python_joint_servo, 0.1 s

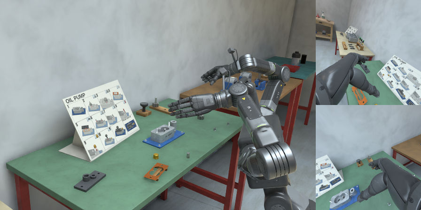R joints 37 135 46 122 111 -78 128, 406 -206 296, 62 42 -66, 57 -82 1, 96, tips 15 -12 123, 21 106 124, 4 106 125, -13 107 122, -28 104 102. L joints 46 121 40 130 90 -85 131, 407 299 309, 83 -28 -49, -40 -90 -16, 96, tips 15 12 123, 21 -106 124, 4 -106 125, -13 -107 122, -28 -104 102. Torso joints 78. Base. Camera 108 1424 714, 31 -89 -33, -94 -35 5
right.servo_j([0.654, 2.352, 0.809, 2.123, 1.945, -1.365, 2.232])
right.gripper.move(0.096)
right.move_thumb(0.015, -0.012, 0.123)
right.move_index(0.021, 0.106, 0.124)
right.move_middle(0.004, 0.106, 0.125)
right.move_ring(-0.013, 0.107, 0.122)
right.move_little(-0.028, 0.104, 0.102)
left.servo_j([0.795, 2.115, 0.695, 2.265, 1.575, -1.481, 2.295])
left.gripper.move(0.096)
left.move_thumb(0.015, 0.012, 0.123)
left.move_index(0.021, -0.106, 0.124)
left.move_middle(0.004, -0.106, 0.125)
left.move_ring(-0.013, -0.107, 0.122)
left.move_little(-0.028, -0.104, 0.102)
torso.move(0.078)
base.move(0.000, 0.000, 0.000)

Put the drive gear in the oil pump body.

right.servo_j([0.652, 2.354, 0.810, 2.121, 1.945, -1.365, 2.232])
right.move_middle(0.004, 0.104, 0.125)
left.servo_j([0.794, 2.114, 0.694, 2.264, 1.574, -1.480, 2.294])
